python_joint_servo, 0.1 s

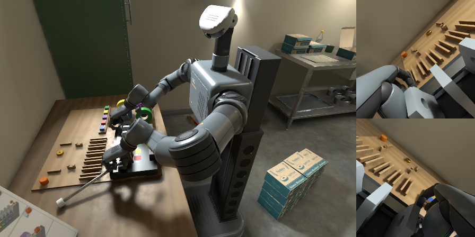R joints 18 54 -42 137 16 -86 68, 486 -154 39, 5 1 -100, 100 -6 5, 8, tips 17 28 108, 25 60 109, 6 45 63, -14 43 56. L joints 88 71 -110 136 29 -65 101, 501 123 39, 6 9 -99, -100 6 -5, 8, tips 17 -29 108, 25 -60 109, 6 -45 63, -14 -42 57. Torso joints 616. Base. Camera 394 718 673, -20 -80 -56, -97 23 2
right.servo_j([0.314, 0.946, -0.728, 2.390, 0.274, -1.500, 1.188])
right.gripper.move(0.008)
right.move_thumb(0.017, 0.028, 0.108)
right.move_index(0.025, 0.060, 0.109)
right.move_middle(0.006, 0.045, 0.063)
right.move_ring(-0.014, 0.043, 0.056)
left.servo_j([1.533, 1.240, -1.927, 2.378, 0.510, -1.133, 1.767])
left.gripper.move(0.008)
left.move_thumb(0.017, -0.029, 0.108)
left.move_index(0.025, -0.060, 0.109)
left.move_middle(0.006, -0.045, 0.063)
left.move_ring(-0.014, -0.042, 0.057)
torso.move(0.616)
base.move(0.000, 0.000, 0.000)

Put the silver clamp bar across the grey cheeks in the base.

right.servo_j([0.313, 0.949, -0.726, 2.391, 0.278, -1.495, 1.183])
right.gripper.move(0.000)
right.move_thumb(0.019, 0.041, 0.102)
right.move_index(0.024, 0.049, 0.103)
right.move_ring(-0.013, 0.042, 0.057)
left.servo_j([1.532, 1.239, -1.926, 2.377, 0.509, -1.133, 1.766])
left.gripper.move(0.000)
left.move_thumb(0.017, -0.037, 0.105)
left.move_index(0.025, -0.052, 0.104)
left.move_ring(-0.013, -0.042, 0.057)
